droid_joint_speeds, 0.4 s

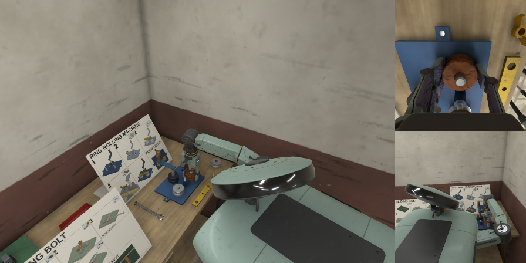R joints 85 105 -81 102 -74 96 -82, 636 -260 884, 0 0 -100, -98 -20 1, 55. Torso joints 571. Base. Camera -46 448 1843, 55 -61 -57, -74 -67 0

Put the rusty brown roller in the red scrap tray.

[0.00, 0.06, 0.07, -0.05, 0.07, 0.06, -0.02, 0.63, 0.000, 0.000, 0.000, 0.000]
